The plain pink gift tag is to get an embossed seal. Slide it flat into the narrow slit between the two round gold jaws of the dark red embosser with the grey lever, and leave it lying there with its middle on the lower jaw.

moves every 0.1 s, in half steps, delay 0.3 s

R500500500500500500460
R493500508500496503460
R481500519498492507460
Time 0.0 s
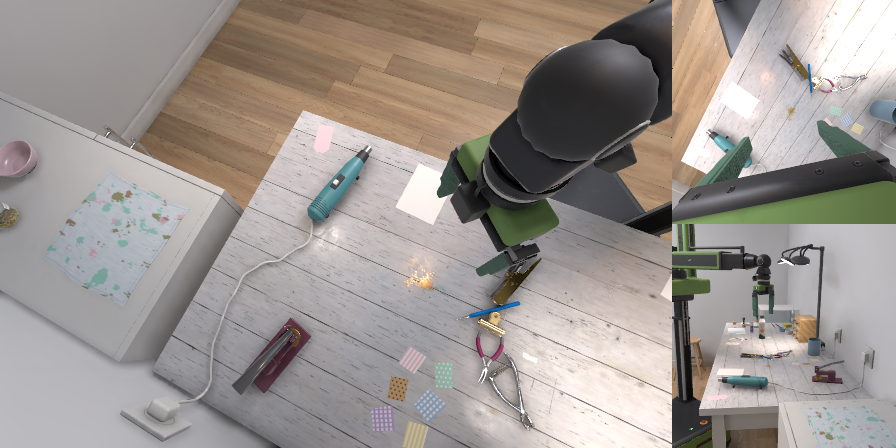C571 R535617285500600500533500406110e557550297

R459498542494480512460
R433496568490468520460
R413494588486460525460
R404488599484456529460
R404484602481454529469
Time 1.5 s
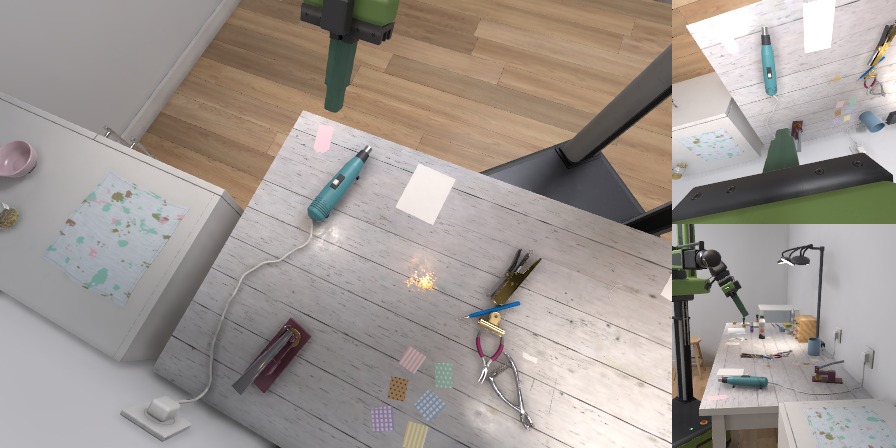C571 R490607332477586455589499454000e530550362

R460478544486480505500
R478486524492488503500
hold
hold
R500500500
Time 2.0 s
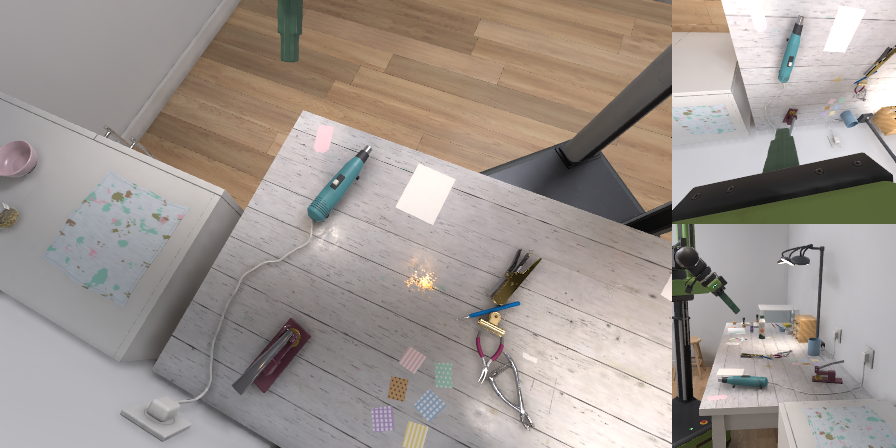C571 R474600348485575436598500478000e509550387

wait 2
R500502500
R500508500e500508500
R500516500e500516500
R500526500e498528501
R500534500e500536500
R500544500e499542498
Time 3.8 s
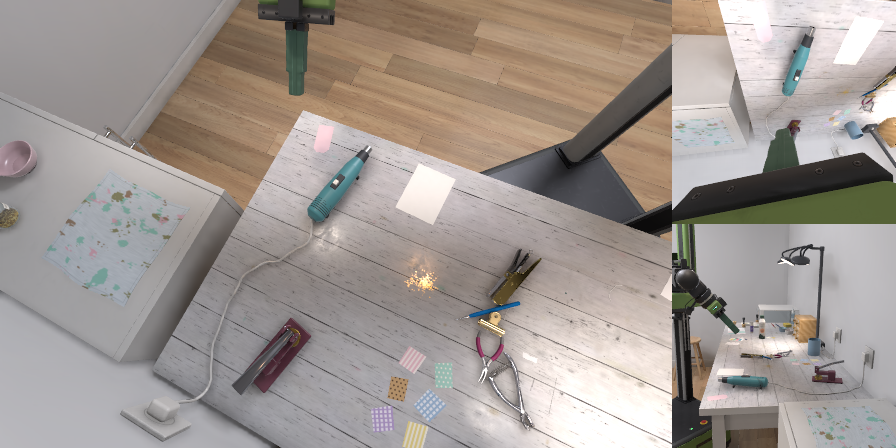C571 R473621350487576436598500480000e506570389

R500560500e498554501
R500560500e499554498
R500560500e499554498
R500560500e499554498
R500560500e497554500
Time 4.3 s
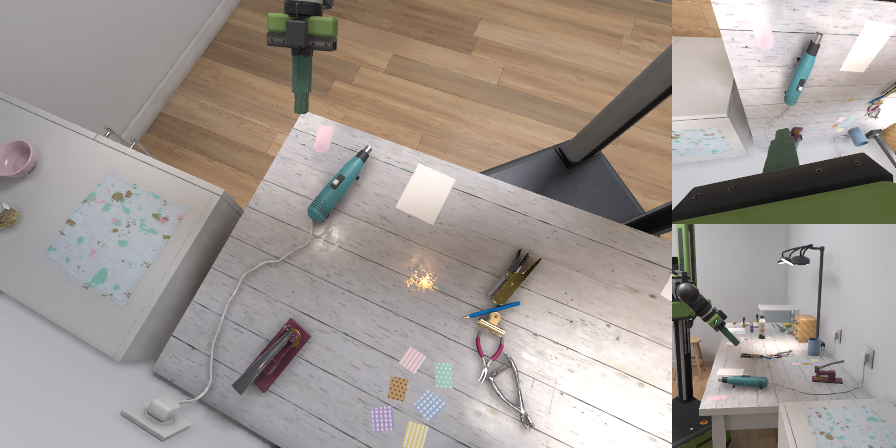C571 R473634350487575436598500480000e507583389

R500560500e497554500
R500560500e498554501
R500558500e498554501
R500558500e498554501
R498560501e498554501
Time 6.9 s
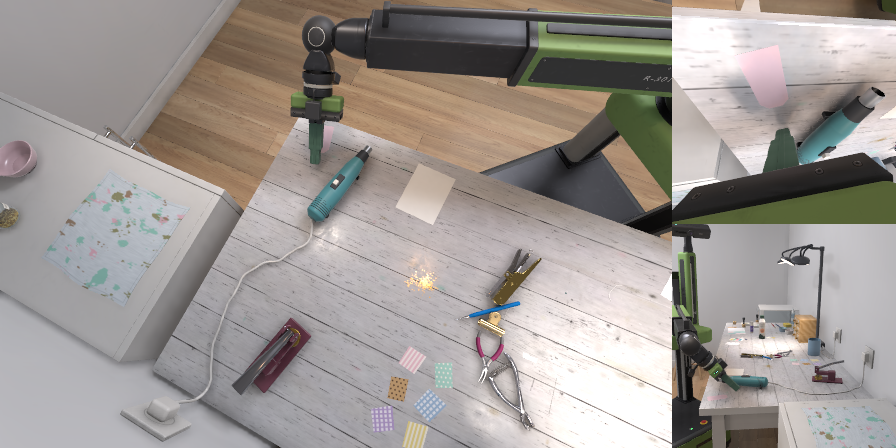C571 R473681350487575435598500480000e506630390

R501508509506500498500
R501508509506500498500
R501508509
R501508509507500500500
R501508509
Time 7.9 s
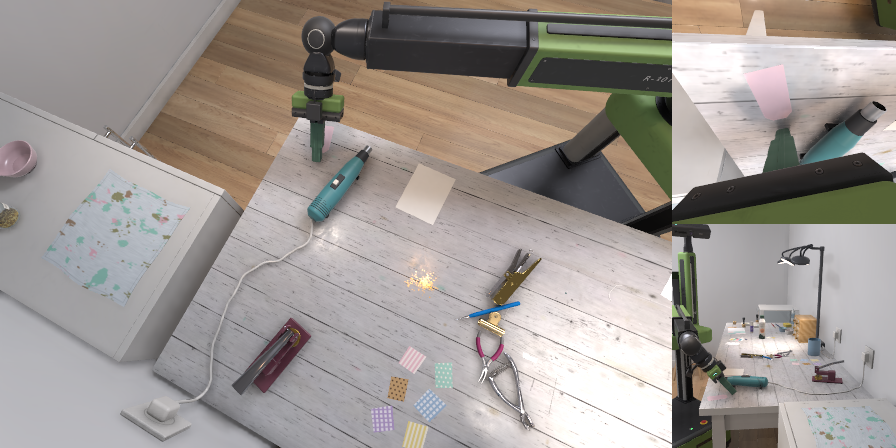C571 R473684354488580441598500480000e506630389

R501506509504500499500
R501506509504500499500
R500500500500500500500
hold
hold
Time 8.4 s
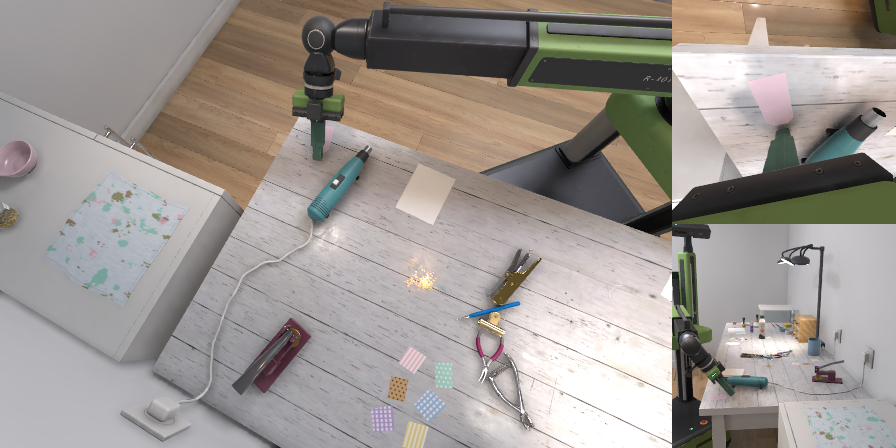C571 R474685356488582444598500480000e506630389

hold
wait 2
R501494502496500501500
R501490504494500502500
R502490513494500502500
R505492521496500501500
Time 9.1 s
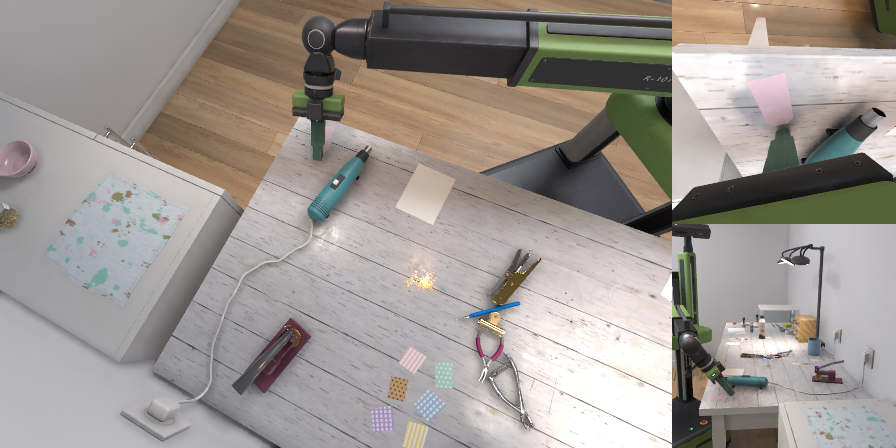C571 R474685356488582444598500480000e506630389

R507498530
R508502534502500499500
R508504531
R507508527504500499500
R505510524506500498500
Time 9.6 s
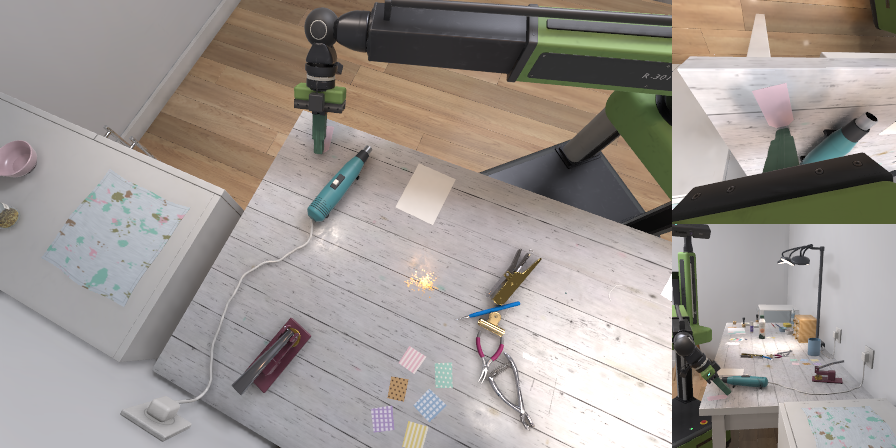C571 R475684360488580441598500480000e507630394

R503510520507500500500
R504508519504500499500
R505504521
R504504522
R504504522
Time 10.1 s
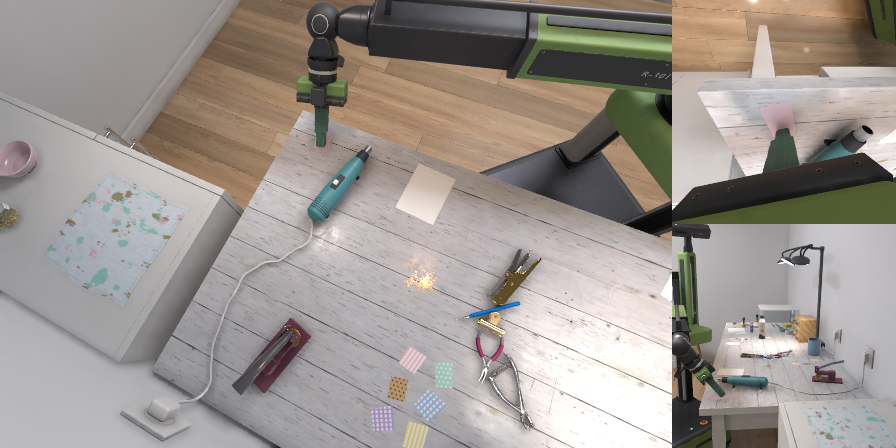C571 R476685365488582444598501480000e508630398

R504504522
R504504522
R505504524
R505504524
R505504524
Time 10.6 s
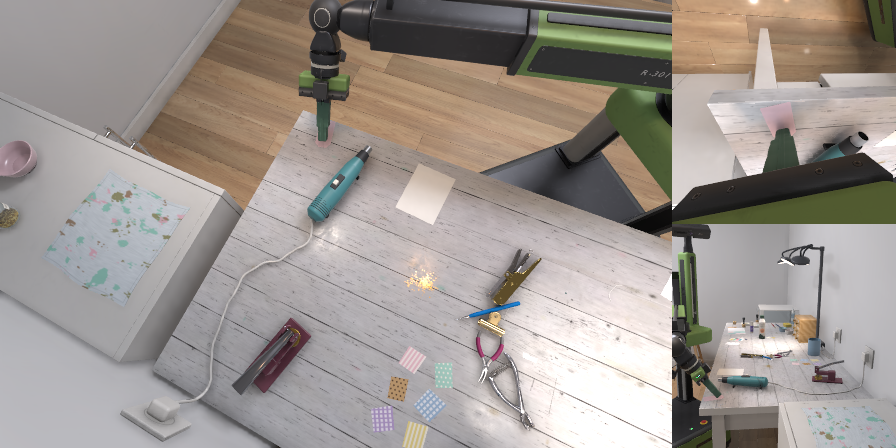C571 R477685370488582444598500480000e509631401

R502504523
R502504523
R504504522
R504500522500500500500
R505494524496500501500
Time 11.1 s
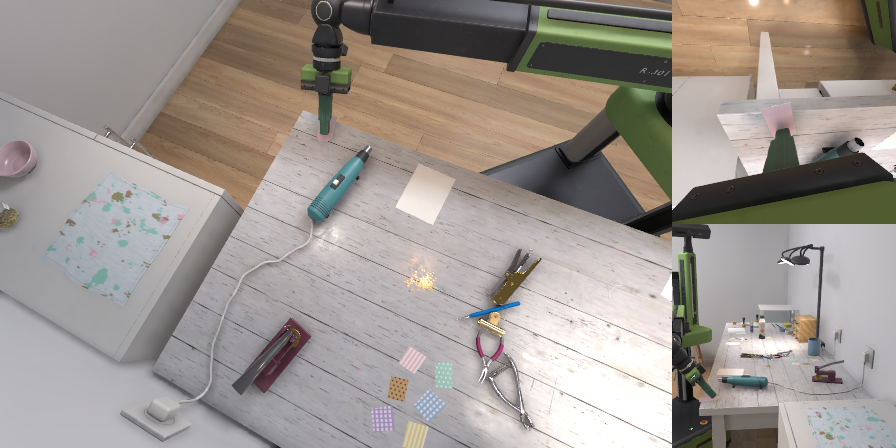C571 R478685374488582444598500480000e510631405

R504490526494500502500
R507488530494500502500
R509490536496500501500
R509492543496500501540
R508496541497500500540
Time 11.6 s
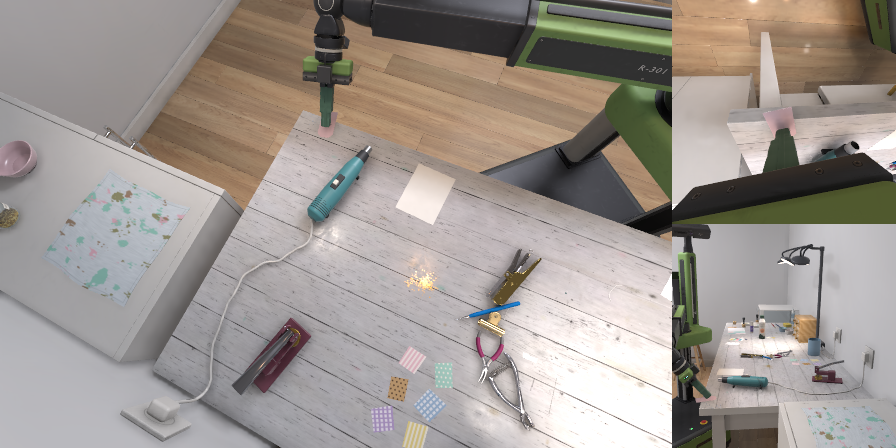C571 R479684380488580441598501480000e511631411

R508498534497500500540
R506500525500500500533
R505500516
R501500509
R500500503
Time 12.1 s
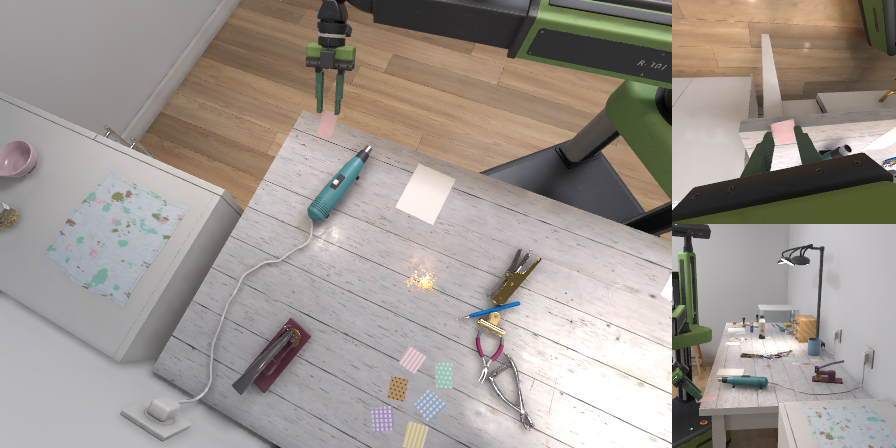C571 R481683387488579439598500480035e512630420

hold
hold
R498504494504500499500
R499510491506500498500
R499514491509500499500
R499516496510502497497
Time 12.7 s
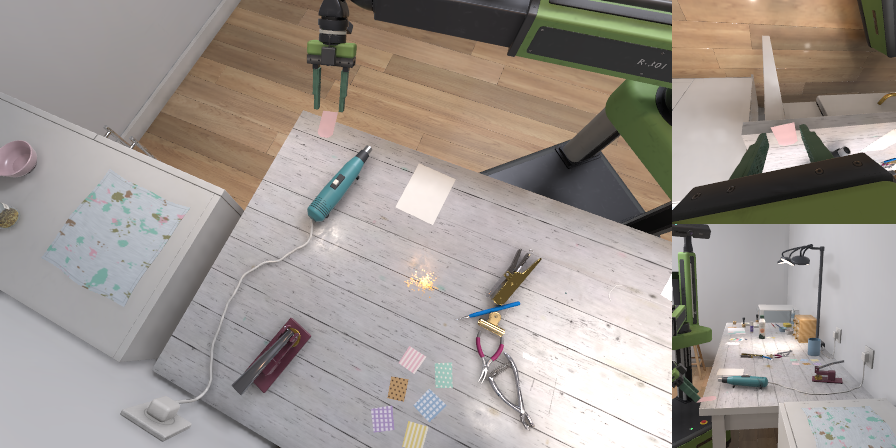C571 R481683390487579439598500480053e513630422

R499514498510502497500
R500512500510500497500
hold
hold
hold
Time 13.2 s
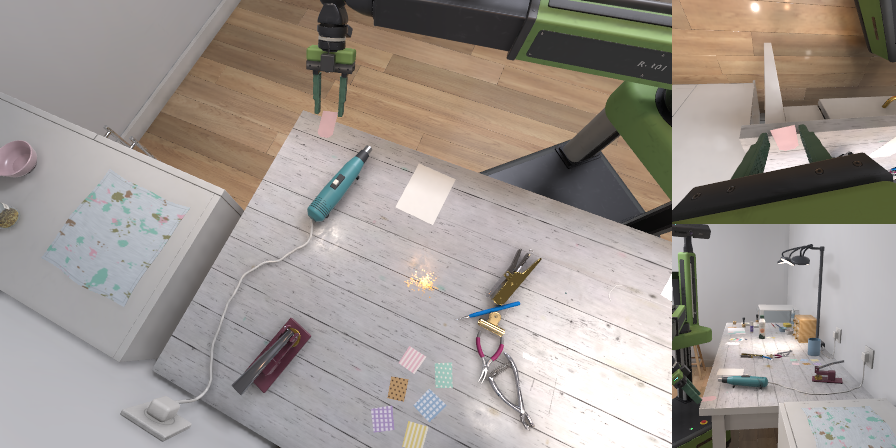C571 R481686388488582445598500479050e512631417

R500500500500500500497
R500500500500500500496
hold
R500498500500500500497
hold
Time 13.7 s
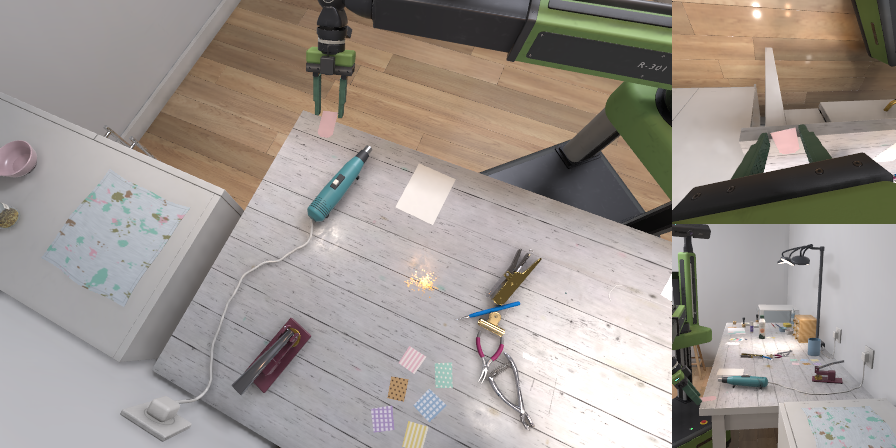C571 R481687388489584447598500480047e512631416

R500498500500500500497
hold
R500498500500500500497
hold
hold
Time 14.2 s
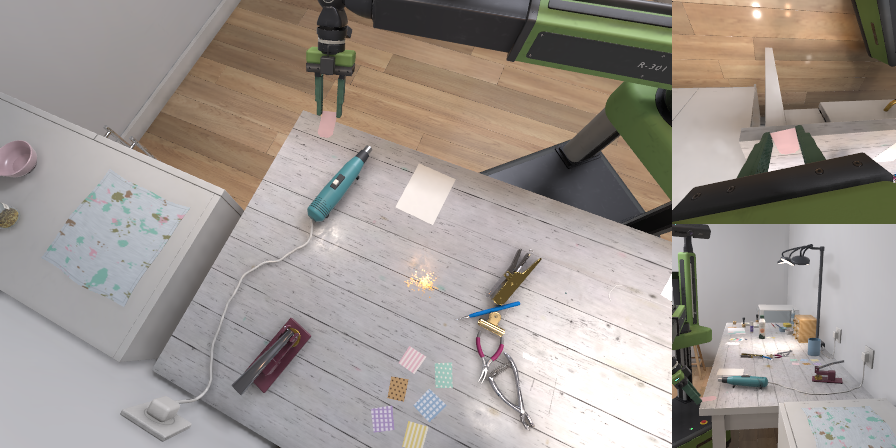C571 R481687388489584447598500480040e512631416

hold
hold
R500496500
R500486500e500486500
R500478500e500478500
R500480500e500480500
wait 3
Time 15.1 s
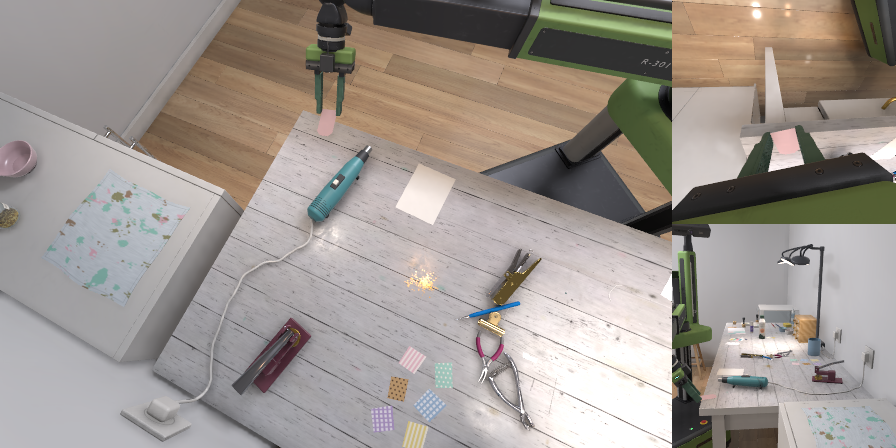C571 R481685388489584447598500480040e512629416

R497492490494500502500
R495480479485500503500
R493462460475500506500
R490446443466500508500
R488434422459498508500
R485428407459496508500
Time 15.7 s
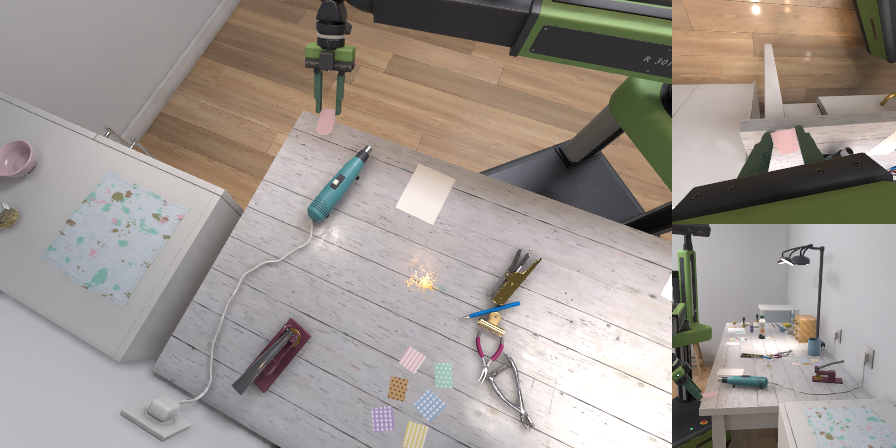C571 R481682387488582444598500480040e512627417

R481434395463494507500
R479444386470494507500
R479462379481492504500
R479478376490492503500
R478490375496490501500
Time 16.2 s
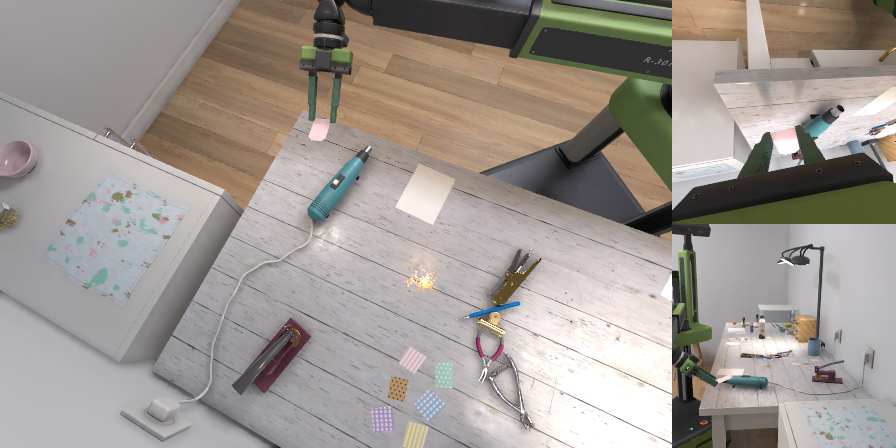C571 R478669369486562423598500482040e511627413

R479496376497490500500
R478498378500490500500
R478498378500490500500
R478498375500490500500
R478500375500490500500
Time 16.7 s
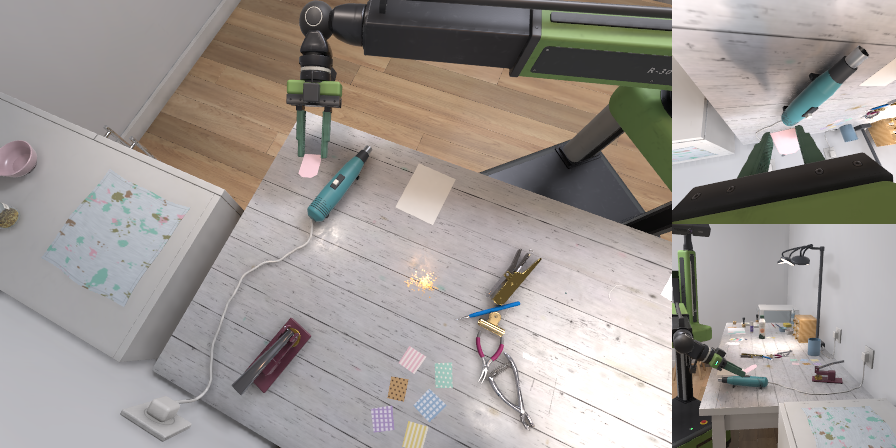C571 R473664341490555417599500489040e504627393

R478508378506490501500
R478520382510490500500
R479536386520492500500
R482550390527494500500
R482560394534496500500
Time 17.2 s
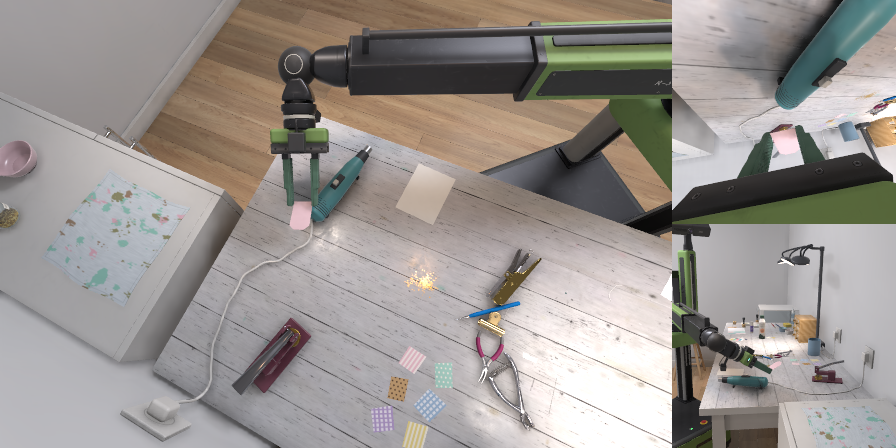C571 R469665313497556417600500497040e495627368

R481564400540496501500
R483560409538498502500
R485552422536498501500
R489538441526500501500
R492524461516500501500
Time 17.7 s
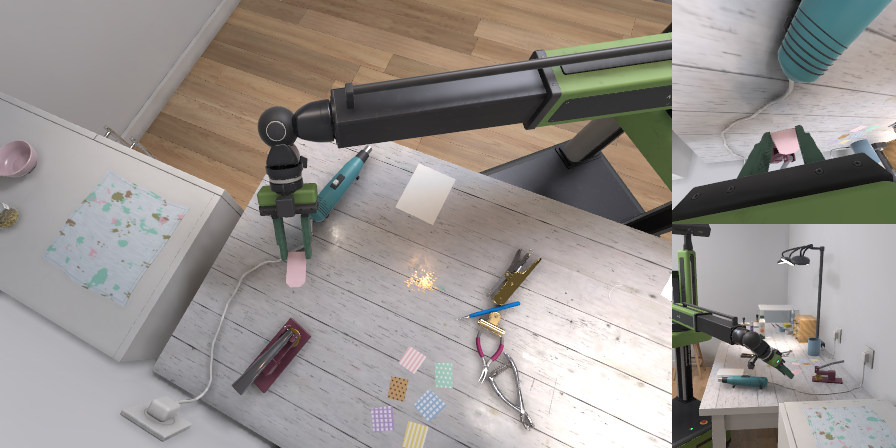C571 R465676288502572431600500502040e488627338

R496510481
hold
R499500498
hold
hold
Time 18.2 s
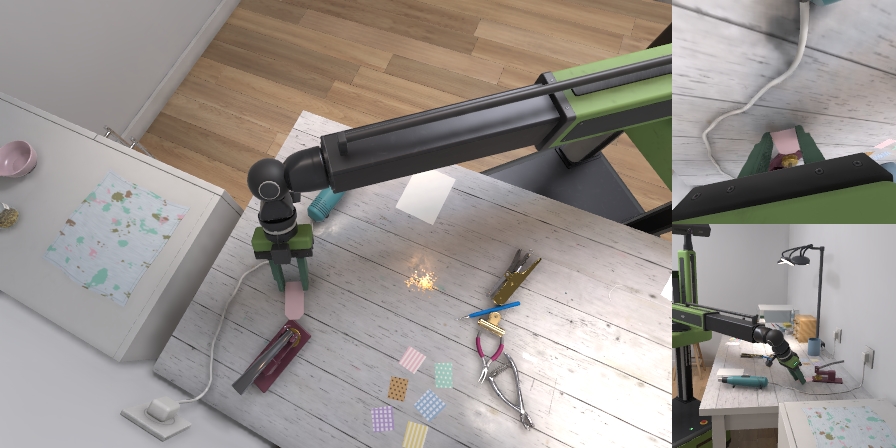C571 R462684276501584445600500503040e486627318

hold
R500500497502500499500
R501502494
R499502488
R499500486
R499500478
R501500474
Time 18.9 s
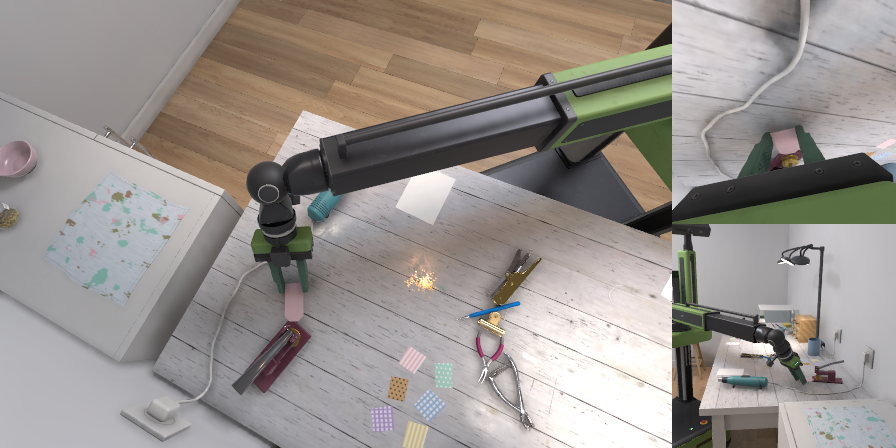C571 R462684275501584446600500503040e485627317

R499500468
R497500462
R498500457
R499500454
R499500454502500499500
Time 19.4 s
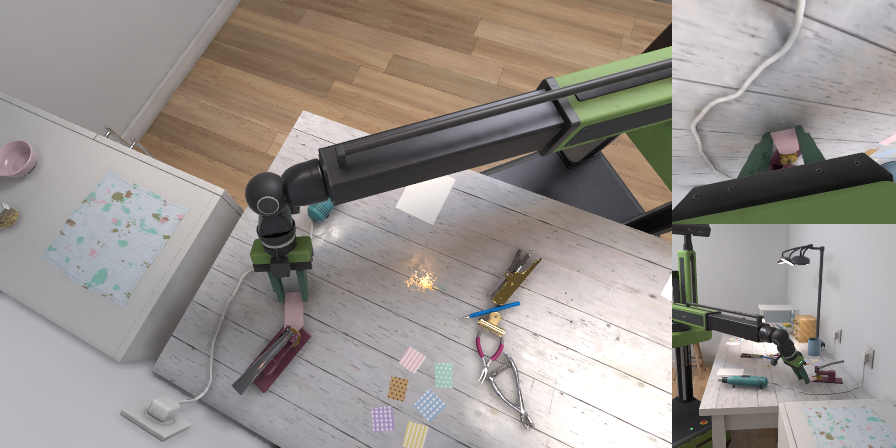C571 R462684269502584446600500503040e485627313

R498502460
R499502468
R500500476
R500500483
R499500488
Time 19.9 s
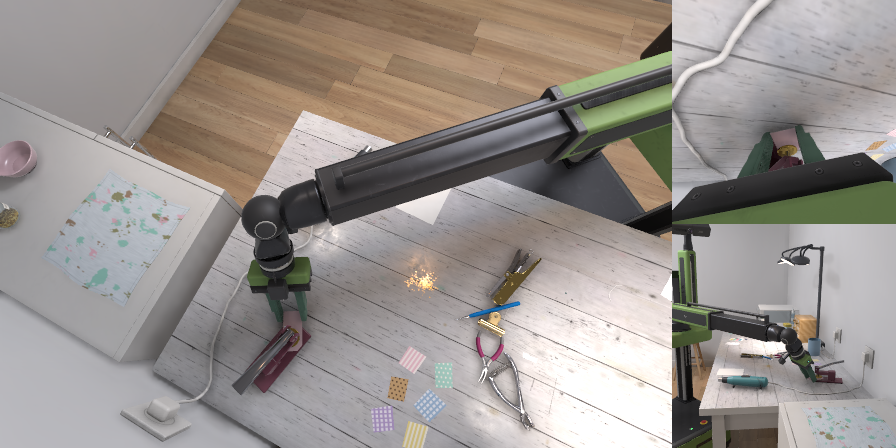C571 R462684259502585447600499503040e484627303

hold
hold
hold
R499500498500500500508
hold
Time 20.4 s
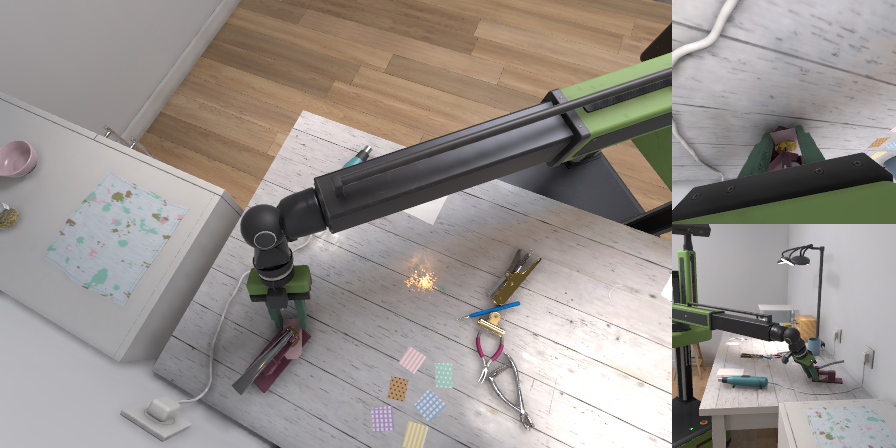C571 R462684256502585447600499503040e484627300

hold
hold
R501498502
R500498507
R501496514498500501500
R500494527496500501500
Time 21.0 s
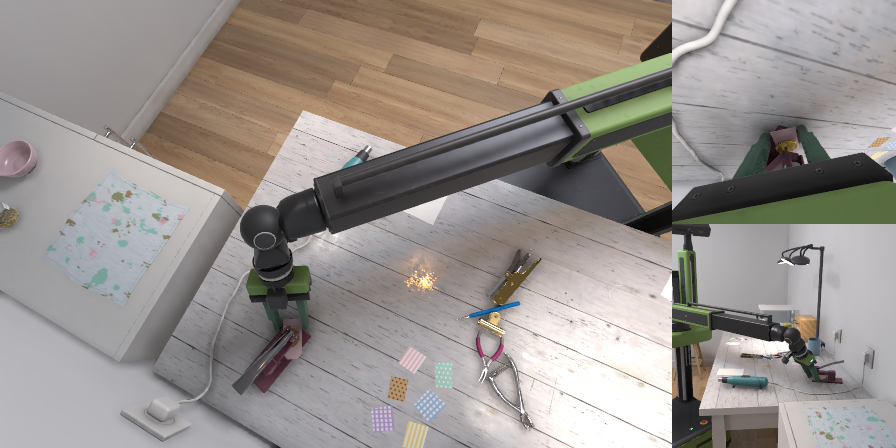C571 R462684256502585447600499503048e484627300

R499490540493500500510
R498480556484500499500
R498466566477500499524
R499456570470500500500
R499452567470500500519
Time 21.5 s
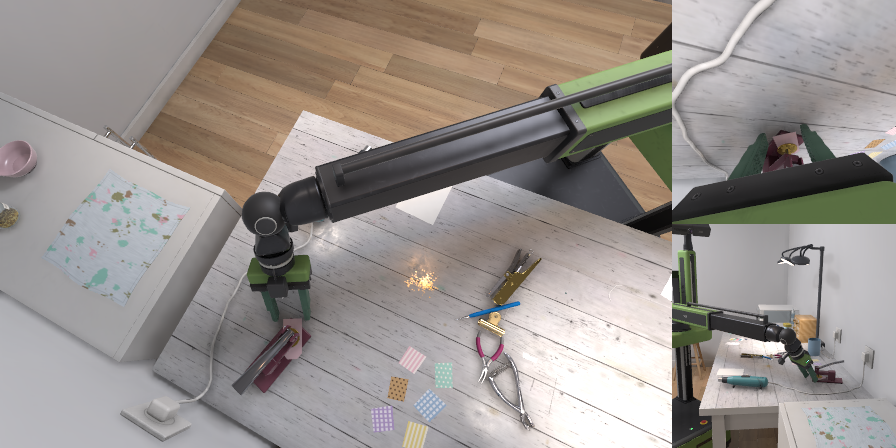C571 R462683261502583444600500503058e484627305

R500456557473500500500
R499464543480500500500
R499478526487500499500
hold
hold
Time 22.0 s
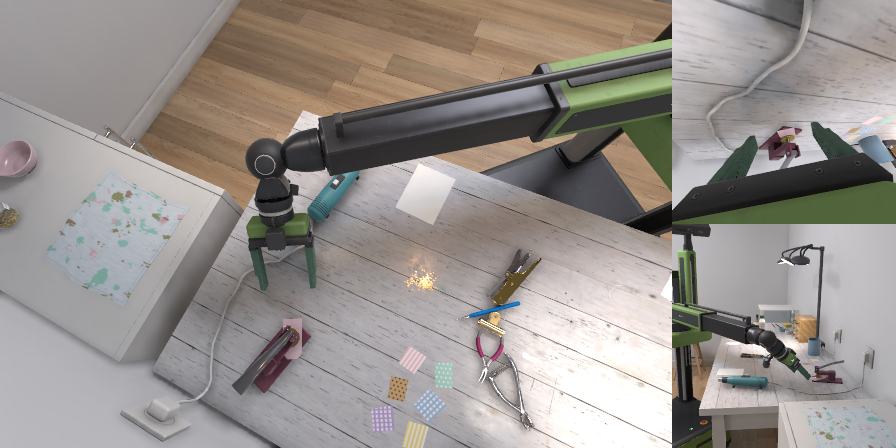C571 R461674276502569428600500503091e484627327

hold
hold
hold
hold
hold
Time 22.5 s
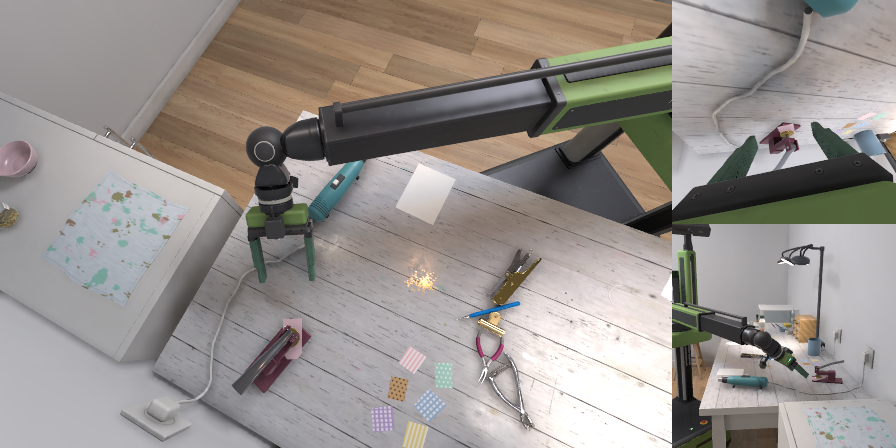C571 R461672278502567425600500503091e484627332

hold
hold
hold
hold
hold
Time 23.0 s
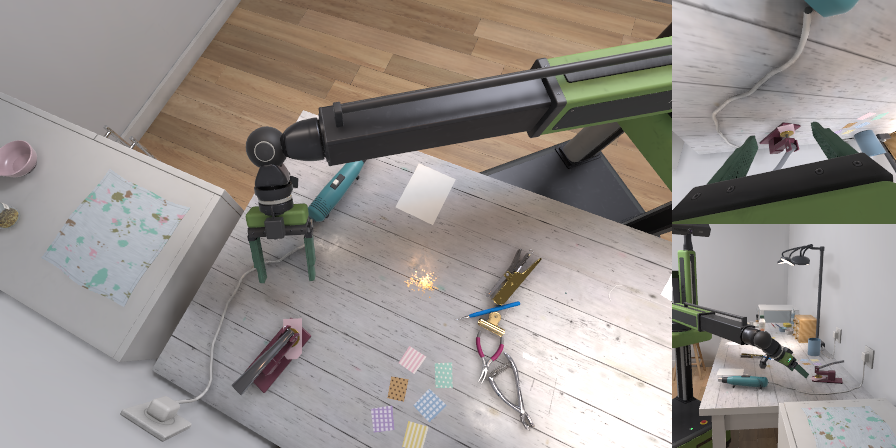C571 R461672278502567425600500503091e484627332

done
